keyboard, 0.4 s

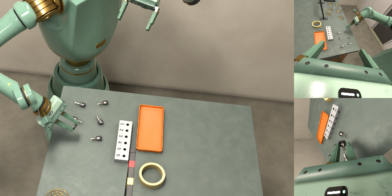R -140 1267 944, 74 67 -1, -53 59 -60, 21. L 61 1033 1270, -35 56 -75, -90 3 44, 110. Camera 1346, 8 75 65, 99 -11 0

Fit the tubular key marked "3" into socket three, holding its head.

R> d22 r3 s1 k11 q6 l11 x21
